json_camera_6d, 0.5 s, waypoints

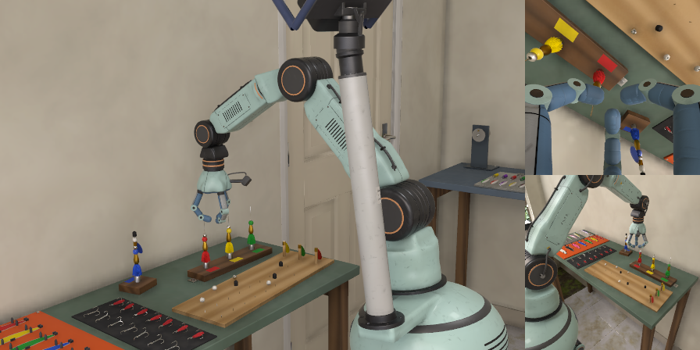R -131 130 1809, 2 98 21, -49 20 -85, 21, tips 0 -19 132, 16 9 132, -16 9 132. Base. Camera 679, -2 -98 -22
{"arm": {"position": [-0.131, 0.130, 1.809], "rotation": [0.872, 0.086, -0.482, -0.489, 0.197, -0.850], "gripper": 0.021, "thumb": [0.000, -0.019, 0.132], "index": [0.016, 0.009, 0.132], "middle": [-0.016, 0.009, 0.132]}, "base": [0.000, 0.000, 0.000]}

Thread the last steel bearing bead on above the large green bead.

{"arm": {"position": [-0.078, 0.232, 1.790], "rotation": [0.946, 0.041, -0.321, -0.322, 0.205, -0.924], "gripper": 0.021, "thumb": [0.000, -0.018, 0.132], "index": [0.016, 0.009, 0.132], "middle": [-0.016, 0.009, 0.132]}, "base": [0.000, 0.000, 0.000]}
